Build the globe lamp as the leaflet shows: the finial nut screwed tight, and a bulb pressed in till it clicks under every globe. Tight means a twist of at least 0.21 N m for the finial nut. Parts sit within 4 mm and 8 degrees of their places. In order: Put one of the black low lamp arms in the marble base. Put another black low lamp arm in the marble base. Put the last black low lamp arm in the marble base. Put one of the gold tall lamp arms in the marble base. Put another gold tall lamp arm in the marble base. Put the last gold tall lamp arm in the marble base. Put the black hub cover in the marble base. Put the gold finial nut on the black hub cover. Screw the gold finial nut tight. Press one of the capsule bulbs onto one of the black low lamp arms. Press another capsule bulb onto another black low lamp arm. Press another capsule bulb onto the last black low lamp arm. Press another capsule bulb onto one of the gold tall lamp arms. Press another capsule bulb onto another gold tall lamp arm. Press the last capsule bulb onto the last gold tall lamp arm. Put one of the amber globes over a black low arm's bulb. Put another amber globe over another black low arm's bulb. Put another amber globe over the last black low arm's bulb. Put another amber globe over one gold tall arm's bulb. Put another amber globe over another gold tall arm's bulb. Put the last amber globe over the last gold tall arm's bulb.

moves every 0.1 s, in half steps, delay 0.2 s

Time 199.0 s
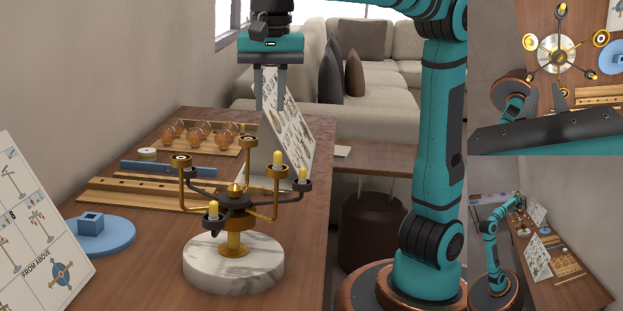C519 R515558494503600499400503504026

R490496640500474498503
R490498640498474498500
R489500640498474498500
R489500640500474498500
R490502640500474498500
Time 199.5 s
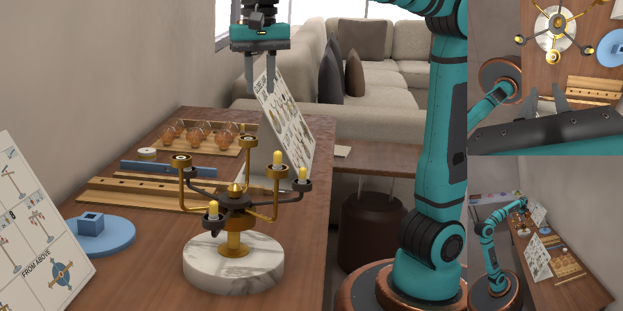C519 R512557524505600497401505484029

R490502641500474498500
R491502640499474498500
R489504640499474498500
R488504639498474499500
R488502641500474500500
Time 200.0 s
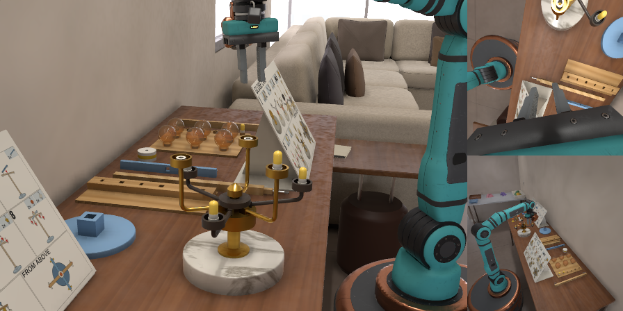C519 R509558553508600497406506465029

R489502641500474500500
R490502641499472497500
R489504640499472497500
R489504641499474497500
R488504641498474499500
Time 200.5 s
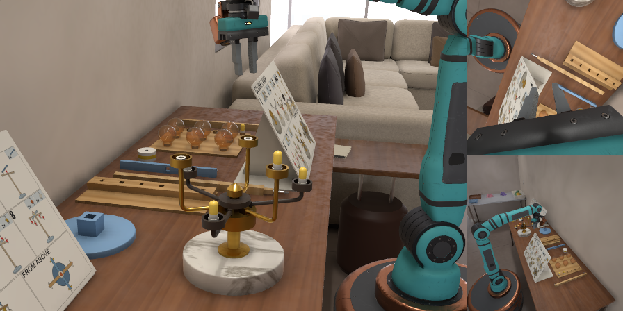C519 R507559583510599496415506447029

R488504642498474499500
R488504642498474499500
R488504641498474499500
R488504640498474499500
R488506639497474497500
